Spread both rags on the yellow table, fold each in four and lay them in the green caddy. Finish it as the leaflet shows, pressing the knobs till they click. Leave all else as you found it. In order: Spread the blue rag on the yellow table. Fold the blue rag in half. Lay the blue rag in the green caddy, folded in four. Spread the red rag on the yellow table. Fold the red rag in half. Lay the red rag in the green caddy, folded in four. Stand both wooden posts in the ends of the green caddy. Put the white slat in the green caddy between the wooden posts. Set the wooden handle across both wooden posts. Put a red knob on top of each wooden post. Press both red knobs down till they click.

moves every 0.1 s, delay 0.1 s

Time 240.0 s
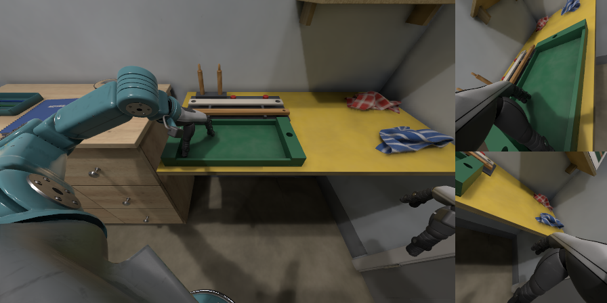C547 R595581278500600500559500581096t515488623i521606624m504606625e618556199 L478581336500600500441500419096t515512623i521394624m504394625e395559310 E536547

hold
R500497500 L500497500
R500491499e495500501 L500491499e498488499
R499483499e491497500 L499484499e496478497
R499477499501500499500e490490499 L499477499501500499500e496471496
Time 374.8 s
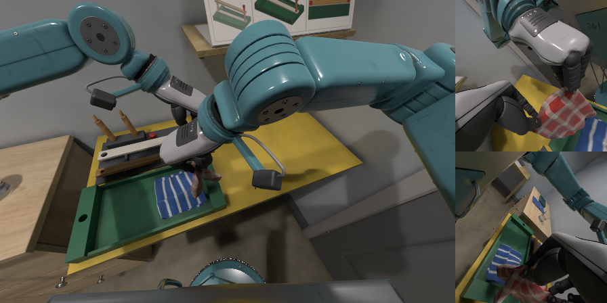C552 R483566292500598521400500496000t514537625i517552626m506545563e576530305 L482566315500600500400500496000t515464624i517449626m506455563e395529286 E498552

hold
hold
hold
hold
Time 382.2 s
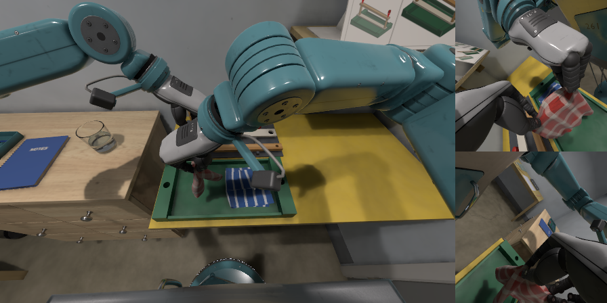C552 R483566292499598521400500497000t514537625i517552626m506545563e576531305 L482566315499600500400499496000t514464624i517449626m506455563e395529286 E498552

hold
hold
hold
R492501500499500500500 L492501500499500500500
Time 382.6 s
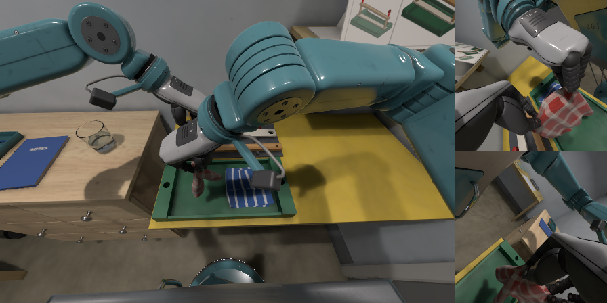C552 R483566292499598521400500497000t514537625i517552626m506545563e576531305 L482566315499600500400499496000t514464624i517449626m506455563e395529286 E498552

R482503499498499500500 L482503499
R468506498497498499500 L468506498497500499500
R457508498497498499500 L457509498496500499500
R451509497496498500500 L451510498495500500500
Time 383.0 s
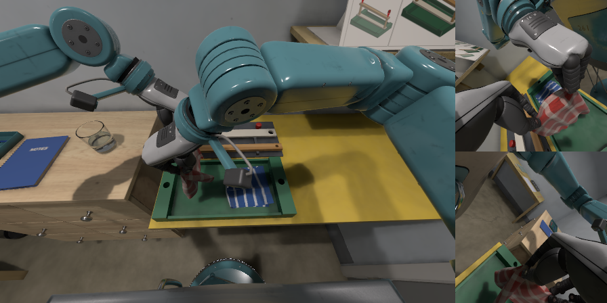C552 R473568291500599517400501495000t514537625i517552626m506545563e568531306 L473568314500600497400500496000t514464624i517449626m506455563e390531282 E498552

R452511497496498500500 L452511498495500500500e476507474
R464519498496498500500 L464519499496500500500
R480528499497498500500 L481528499497500500500
R505533500 L506534500
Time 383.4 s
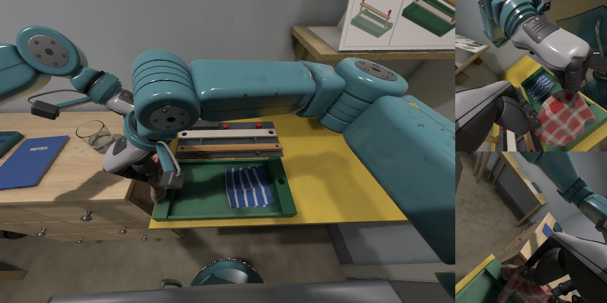C552 R456575290500599511400501492000t514537625i517552626m506545563e550535306 L455575313501600491400500496000t514464624i517449626m506455563e381535272 E498552

R527535501e529519502 L526535501
R539533501e540518501 L538533502
R541531501e542518499 L541530501
R538530501e542518497 L539529501500500500500
